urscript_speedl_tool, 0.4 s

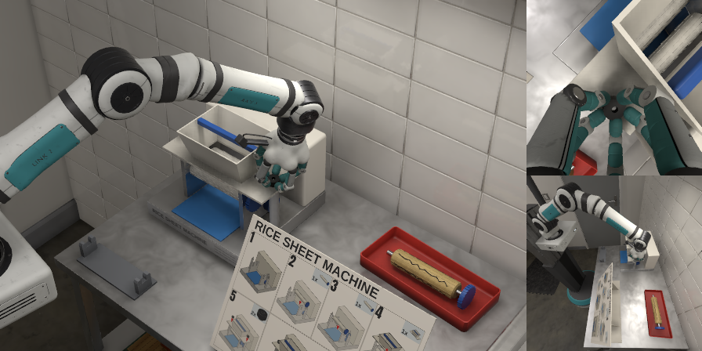R -6 1248 1467, -23 95 21, 75 3 66, 24, tips 0 -22 146, 20 -8 146, 13 15 146, -9 15 144, -19 -5 145. Base. Camera 1438, -2 65 76, 100 3 0

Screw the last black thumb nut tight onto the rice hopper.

speedl(in_tool([0.001, -0.001, -0.001, 0.01, 0.00, 2.00]), a=5)
rq_move(245)
set_thumb([0.000, 0.000, 0.000])
set_index([0.006, -0.005, 0.004])
set_middle([0.000, 0.000, 0.000])
set_ring([0.000, 0.000, 0.000])
set_little([0.003, -0.001, -0.002])
set_base([0.000, 0.000, 0.000])
